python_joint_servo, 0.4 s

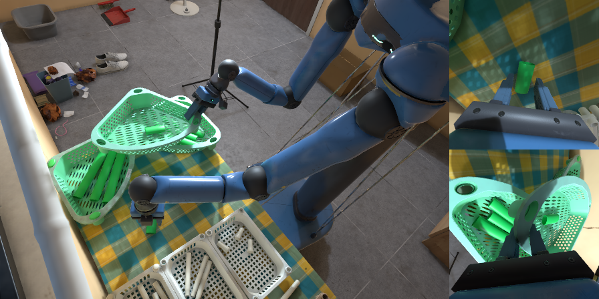R joints -14 4 120 14 -85 68, 532 -46 144, 52 38 -76, 58 50 65, 25. L joints 12 32 67 0 -99 84, 610 334 34, 0 1 -100, -99 -11 0, 44. Torso joints 566. Base. Camera 457 650 922, -7 -58 -81, -99 -6 13
right.servo_j([-0.246, 0.065, 2.087, 0.246, -1.487, 1.186])
right.gripper.move(0.025)
left.servo_j([0.218, 0.556, 1.176, -0.005, -1.731, 1.462])
left.gripper.move(0.044)
torso.move(0.566)
base.move(0.000, 0.000, 0.000)

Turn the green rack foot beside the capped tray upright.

right.servo_j([-0.246, 0.060, 2.090, 0.247, -1.479, 1.185])
right.gripper.move(0.000)
left.servo_j([0.054, 0.548, 1.100, -0.410, -1.663, 1.593])
